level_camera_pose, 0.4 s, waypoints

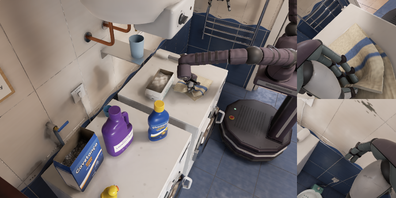R 480 677 1484, 0 100 0, -87 0 49, 114, tips 15 -25 137, 23 109 141, 6 109 141, -9 32 70, -22 32 63. L 273 1027 1050, 1 100 2, -57 3 -82, 0, tips 15 -29 141, 25 -44 141, 4 -43 141, -9 -34 62, -23 -34 55. Camera 1899, 0 73 68, 100 0 0
R620669621500600500413500549114t500500500i500500500m500500500r500500500l500500500 L568757513501600502443503418000t500500500i500500500m500500500r500500500l500500500

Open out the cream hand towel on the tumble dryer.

L572741520498600498444497417000t503469488i494514493m501513492r500499496l500498496
